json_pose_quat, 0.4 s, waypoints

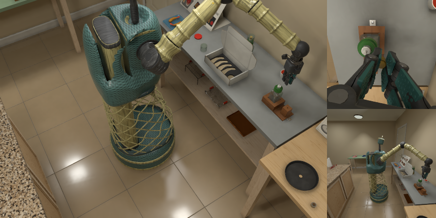R 725 -600 207, 0 -1 -100, 99 -17 0, 12. Base. Camera -401 -1418 1569, 24 55 -80, 91 -42 -2
{"arm": {"position": [0.725, -0.600, 0.207], "rotation": [0.004, 0.764, 0.645, -0.001], "gripper": 0.012}, "base": [0.000, 0.000, 0.000]}

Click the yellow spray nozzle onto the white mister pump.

{"arm": {"position": [0.689, -0.593, 0.218], "rotation": [0.000, 0.764, 0.645, -0.004], "gripper": 0.000}}
